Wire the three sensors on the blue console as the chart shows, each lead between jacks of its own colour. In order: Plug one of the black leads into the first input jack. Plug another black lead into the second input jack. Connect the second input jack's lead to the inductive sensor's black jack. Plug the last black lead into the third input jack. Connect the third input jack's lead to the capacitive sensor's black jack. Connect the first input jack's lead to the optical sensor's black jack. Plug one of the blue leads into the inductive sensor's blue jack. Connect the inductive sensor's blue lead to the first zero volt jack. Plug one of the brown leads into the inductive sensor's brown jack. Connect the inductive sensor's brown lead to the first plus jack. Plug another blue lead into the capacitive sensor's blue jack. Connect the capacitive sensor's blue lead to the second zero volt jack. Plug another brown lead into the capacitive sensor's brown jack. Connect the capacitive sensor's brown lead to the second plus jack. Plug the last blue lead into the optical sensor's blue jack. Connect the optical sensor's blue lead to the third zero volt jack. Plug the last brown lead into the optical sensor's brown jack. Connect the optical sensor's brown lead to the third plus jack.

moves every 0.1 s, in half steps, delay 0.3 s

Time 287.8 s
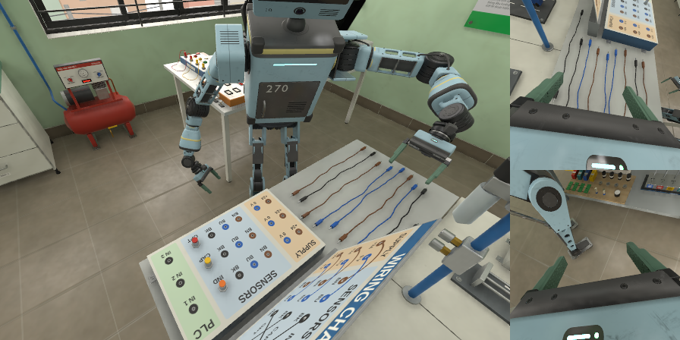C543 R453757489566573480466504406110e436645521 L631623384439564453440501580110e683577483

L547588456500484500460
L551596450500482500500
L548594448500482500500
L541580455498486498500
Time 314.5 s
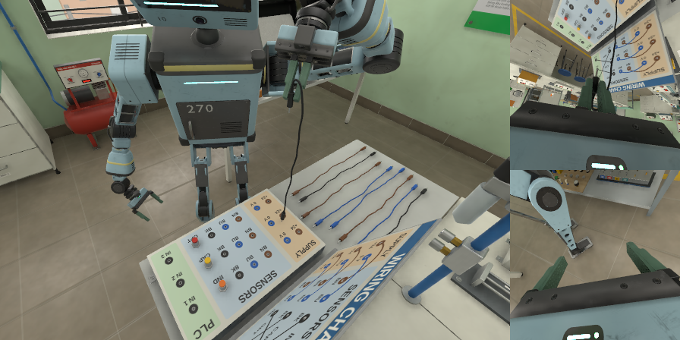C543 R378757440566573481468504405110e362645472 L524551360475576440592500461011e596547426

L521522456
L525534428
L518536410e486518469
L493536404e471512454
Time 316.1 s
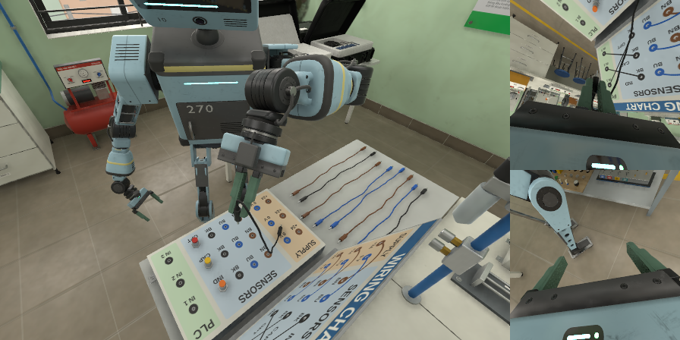C543 R378757440566573481468505405110e361645472 L495585308475577441592500461011e563559393

L441586466
L446594472
L454598475
L463600481
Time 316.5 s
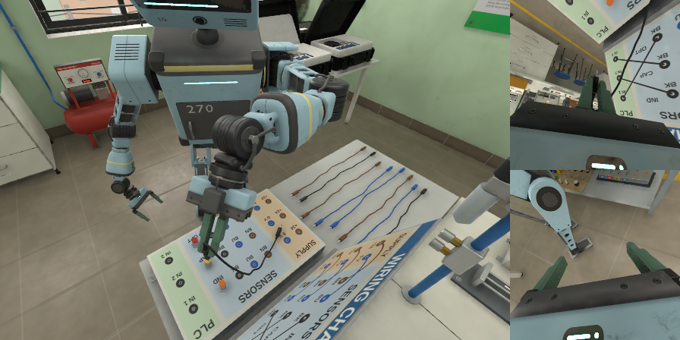C543 R378757440566573481468504405110e361645472 L484600300475577441592500461011e552565389

L471604488e459550493
L479606493
L488600499
L492586503
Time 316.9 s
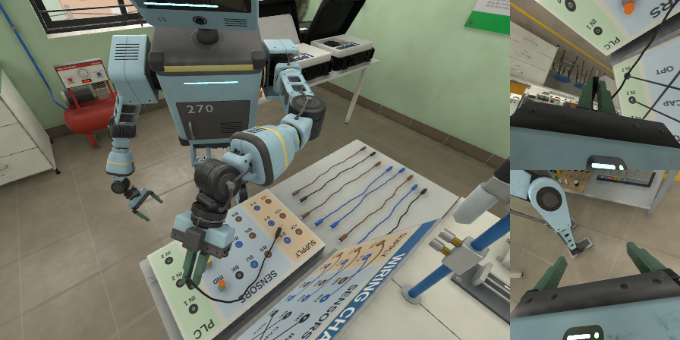C543 R378757440566573481468505405110e362645472 L474622295475577441592500461011e541577386

L496562502
L498532502
hold
hold
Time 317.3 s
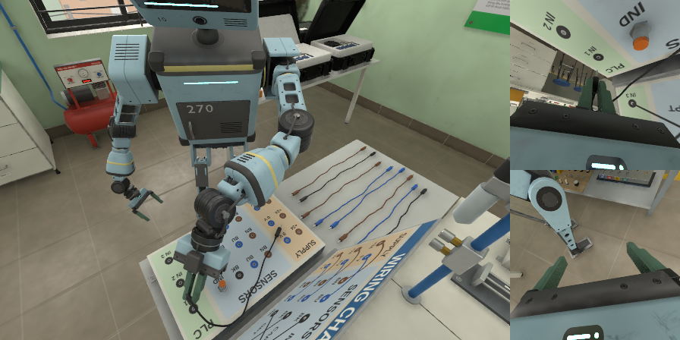C543 R378757440566573481468505405110e362645472 L472643295475577441592500461011e535589386

hold
L500506498
L500514498
L498516500
L500514500
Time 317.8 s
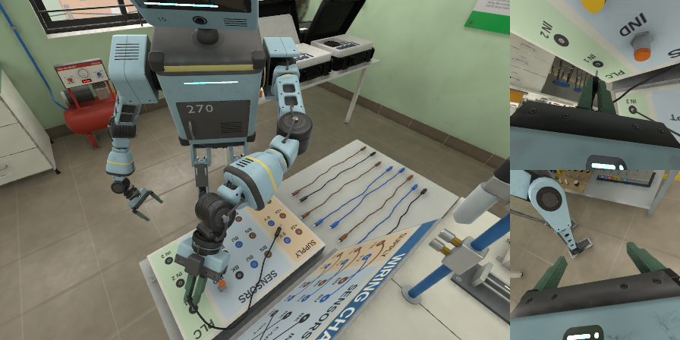C543 R378757440566573481468504405110e362645472 L472644295475577441592500461011e535590386

L500516500
L500516500
hold
hold
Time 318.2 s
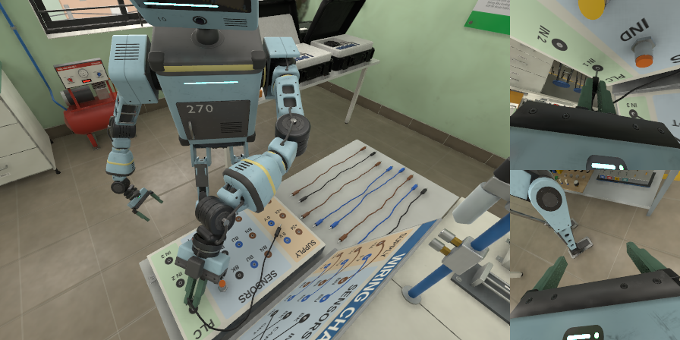C543 R378757440566573481468504405110e362645472 L472647295475577441592500461011e533592387

hold
hold
L500512500
L500522500
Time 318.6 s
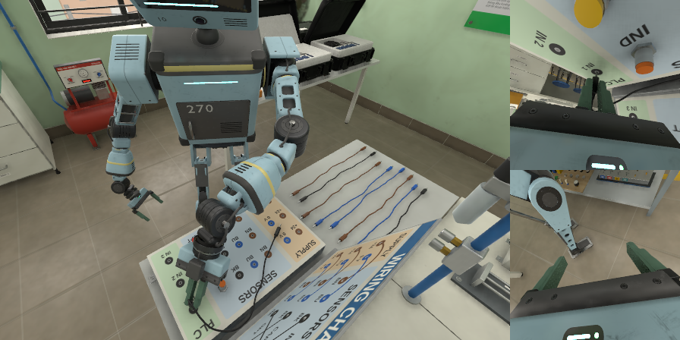C543 R378757440566573481468505405110e362645472 L472649295475576440592500461011e533593387

L500530500e490508501
L500530500
L500528500
hold
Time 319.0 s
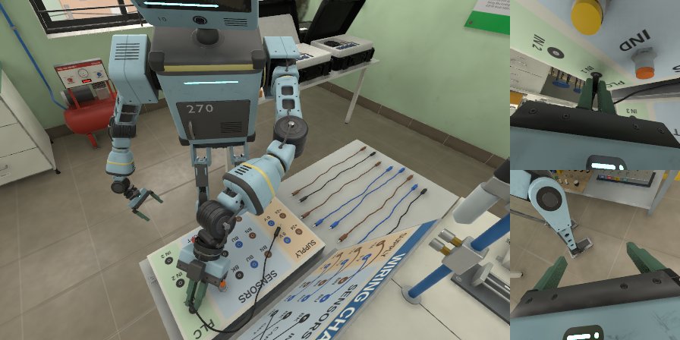C543 R378757440566573481468504405110e362645472 L472651295475576440592500461011e532594387

L500510500
L500500500
L500498500
hold
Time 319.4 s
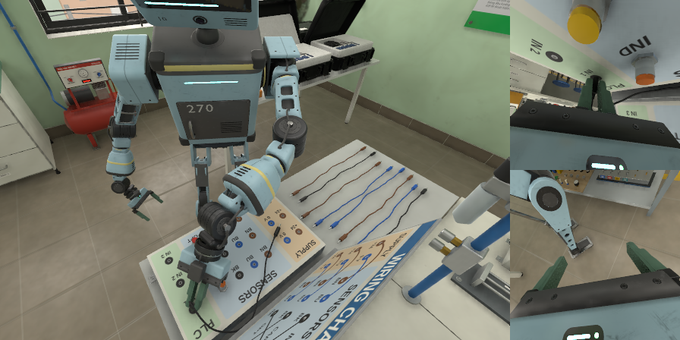C543 R379757440566573481468504405110e362645472 L472652295474575440592500461011e532594387

hold
hold
hold
L500498500502500500517
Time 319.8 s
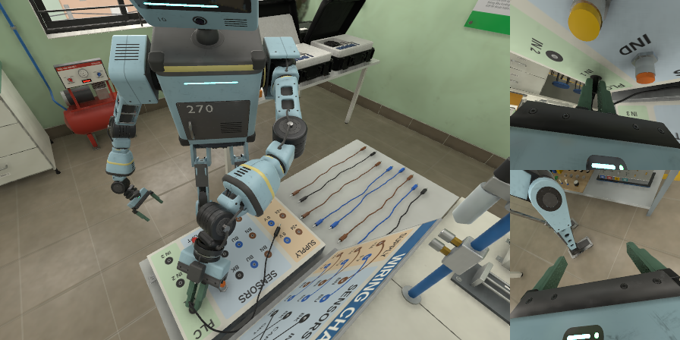C543 R378757440566573481468505405110e362645472 L472652295475576441592500461011e532594387

hold
hold
hold
L505490510
L512472523
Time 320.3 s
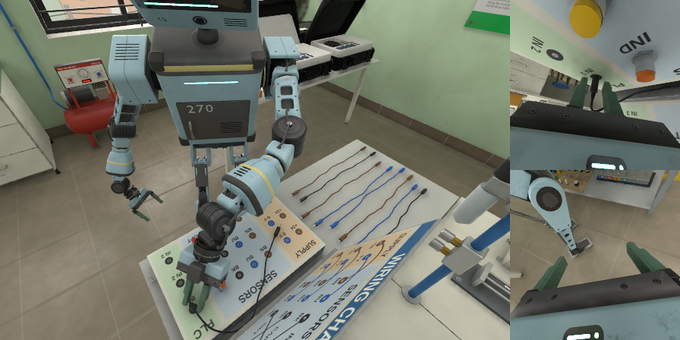C543 R378757440566573481468504405110e362645472 L472652295475577441592500461028e532594387

L525452538500494504500
L540438553505488512500
L557432566510480521512
L576438577514470533500e629474535
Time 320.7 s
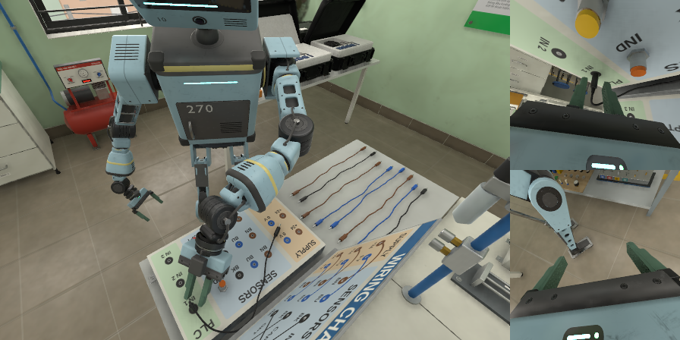C543 R378757440566573481468504405110e362645472 L473647298475577441592500462028e536592387

L590456584517462539500e632488551
L596478585519458543500e627508565
L598496585523456546500e620522578
L596506585526456548500e609526586
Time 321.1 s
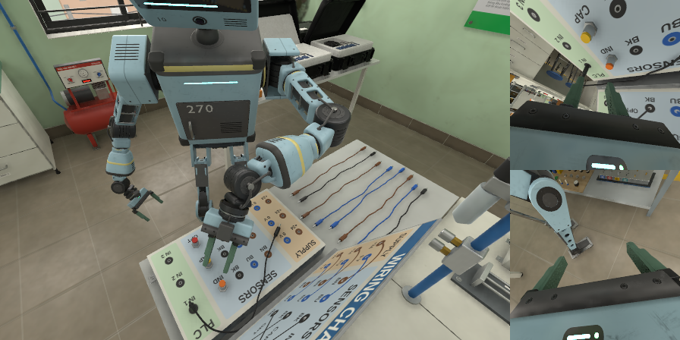C543 R379757440566573481468505405110e362645472 L487634313471576442596521480040e560585391

L590506582525456546500e597522593
L588508578527454546500e587514598
L588508576527454546500
L586506574529456546500
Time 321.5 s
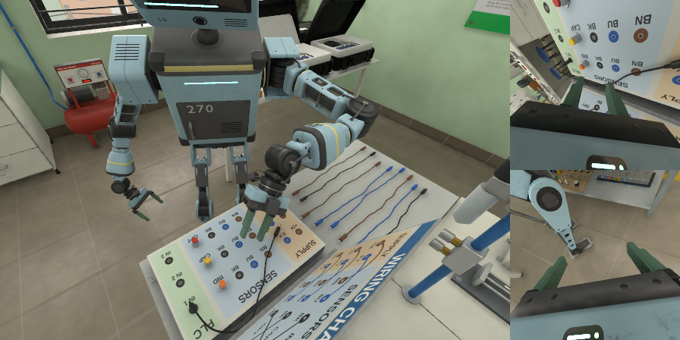C543 R379757440566573481468504405110e362645472 L508632331464574443584552516040e586588407

L584508574529458546500
L583506572531458544500
L587508566533458544500
L594510549533458544500
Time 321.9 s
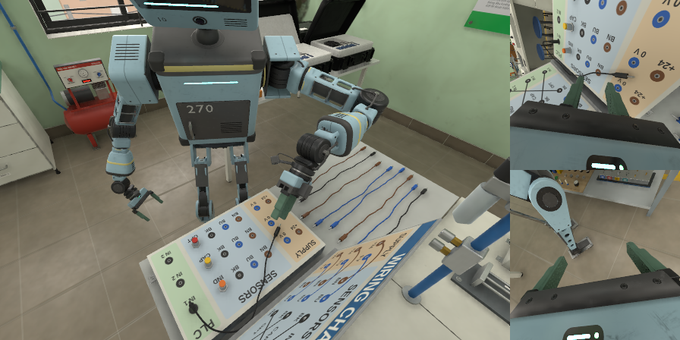C543 R379757440566573481468504405110e362645472 L527634348458573446551569552040e603591429

L602516521533458544500
L603520481535458542500
L599524449535460542500
L595526427537460541500e489518453
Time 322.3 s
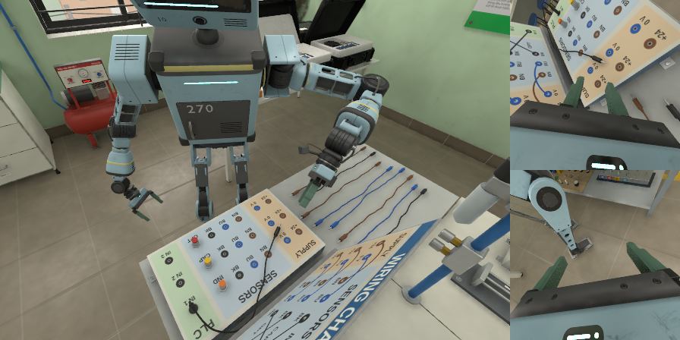C543 R378757440566573481468504405110e362645472 L547636360451570448507562578040e612587452

L593526421535462538500e483522437
L583524426530468532500e479524433
L575526432528472528500
L564532441524476522500
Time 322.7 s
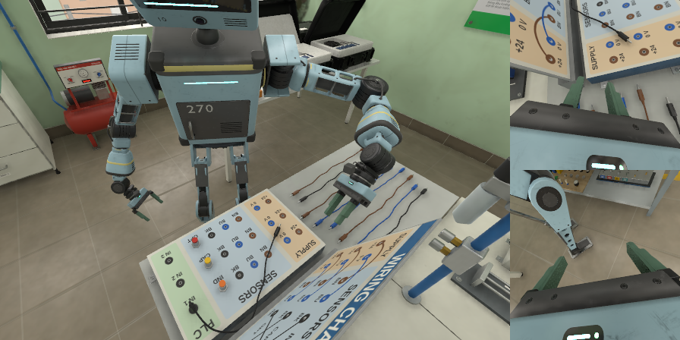C543 R378757440566573481468504405110e362645472 L568641348444567451466535587040e612589452

L554546448519480519500
L543554457517484515500
L528554472511490509500
L513548485
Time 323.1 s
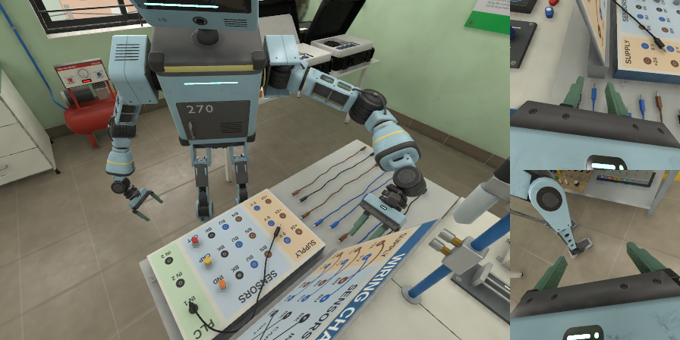C543 R378757440566573481468505405110e361645472 L584647334440565453445508583040e606595437

L506530494502498498500
L502510498
hold
hold
